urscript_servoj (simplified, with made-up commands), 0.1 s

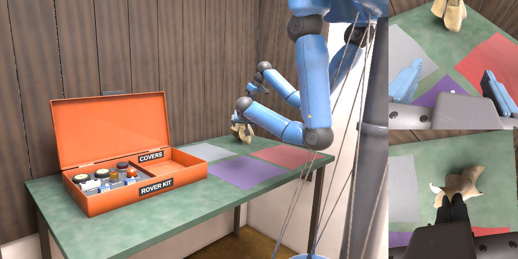R joints -7 22 108 -1 -103 2, 612 -151 249, 44 4 -90, 8 -100 -1, 6. L joints 3 -19 128 47 -73 -54, 425 78 191, 52 -67 -53, -79 -62 0, 94. Torso joints 735. Base. Camera -450 1118 492, 75 -62 -24, -63 -77 1
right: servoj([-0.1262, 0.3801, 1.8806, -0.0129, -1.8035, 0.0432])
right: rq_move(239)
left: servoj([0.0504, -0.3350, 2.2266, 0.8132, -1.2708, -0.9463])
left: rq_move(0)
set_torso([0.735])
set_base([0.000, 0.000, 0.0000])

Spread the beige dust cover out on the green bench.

right: servoj([-0.1141, 0.3855, 1.9697, -0.0057, -1.8154, 0.0150])
right: rq_move(255)
set_base([0.000, 0.000, 0.0002])
